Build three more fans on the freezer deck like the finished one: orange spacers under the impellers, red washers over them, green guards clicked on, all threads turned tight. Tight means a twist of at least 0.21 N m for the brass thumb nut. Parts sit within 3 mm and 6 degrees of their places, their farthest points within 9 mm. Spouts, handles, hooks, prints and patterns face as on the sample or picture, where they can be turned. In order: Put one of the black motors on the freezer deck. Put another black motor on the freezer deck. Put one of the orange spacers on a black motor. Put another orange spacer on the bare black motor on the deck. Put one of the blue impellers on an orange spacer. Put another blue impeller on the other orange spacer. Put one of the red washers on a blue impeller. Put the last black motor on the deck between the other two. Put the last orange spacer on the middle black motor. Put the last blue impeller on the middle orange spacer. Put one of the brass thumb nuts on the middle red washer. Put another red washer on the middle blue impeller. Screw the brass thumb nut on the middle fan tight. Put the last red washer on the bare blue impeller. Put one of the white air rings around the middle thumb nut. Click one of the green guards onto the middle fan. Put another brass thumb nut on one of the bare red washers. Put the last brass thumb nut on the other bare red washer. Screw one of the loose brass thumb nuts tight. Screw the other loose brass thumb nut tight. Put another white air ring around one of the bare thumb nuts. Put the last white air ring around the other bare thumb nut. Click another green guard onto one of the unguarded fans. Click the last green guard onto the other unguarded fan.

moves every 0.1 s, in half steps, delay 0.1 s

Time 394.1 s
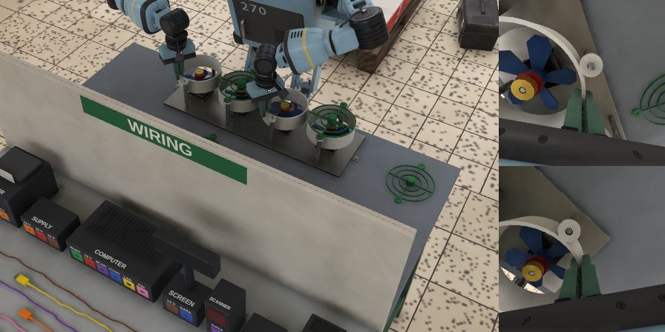C547 R442831667500600498408499460003e390786724 L514836625501600499410500457004e584751623

R500432500
R500454500
R500478500
hold
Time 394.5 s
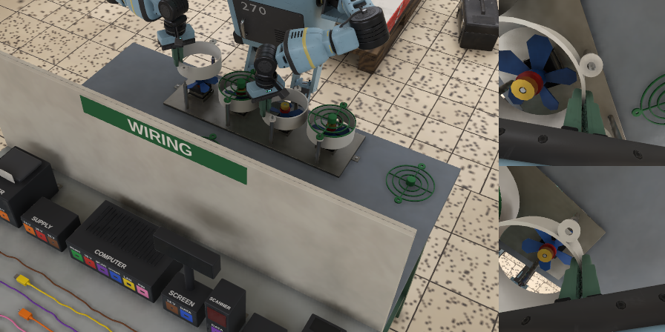C547 R442818668500600498409499459003e389780723 L514836625500600499410500457004e584751623

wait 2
R499504499
R499508499
R500510500
R501510501
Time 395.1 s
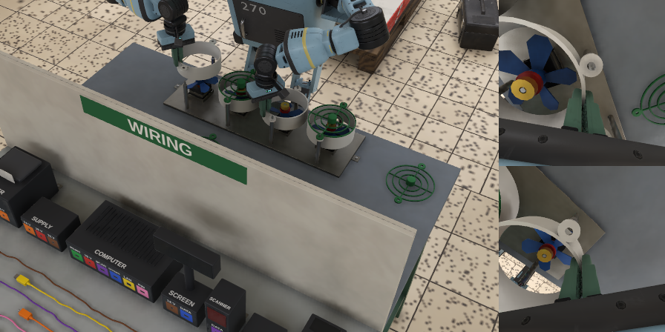C547 R442819668500600498409499460003e389780723 L514836625500600499410500457004e584751623

R500510500
R500510500
R500510500
R500510500
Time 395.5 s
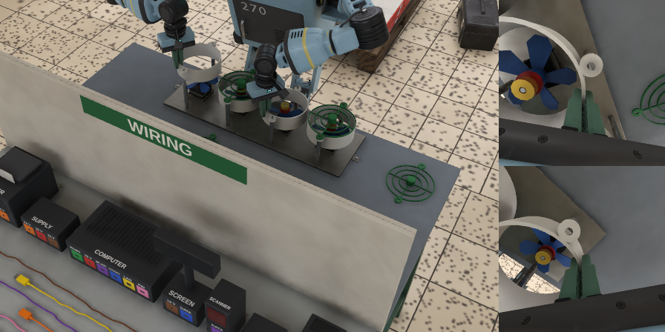C547 R442821668500600498409499460003e389781723 L514836625500600499410500457004e584751623

R500510500
R500510500e499498501
R500510500
R500510500
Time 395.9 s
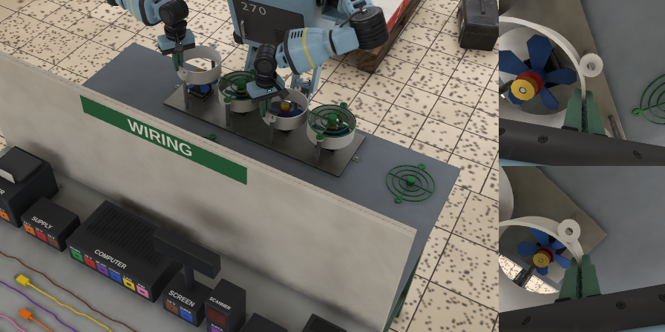C547 R442824668500600498409499460003e389782723 L514836625500600499410500457004e584751623

R500510500
R500510500
R500510500
R501512499
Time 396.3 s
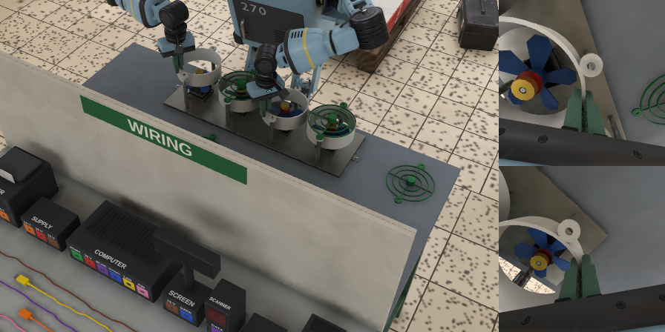C547 R442826668500600498409499460003e389782724 L514836625500600499410500457004e584751623

R501512499
R500510500
R500510500
R500510500
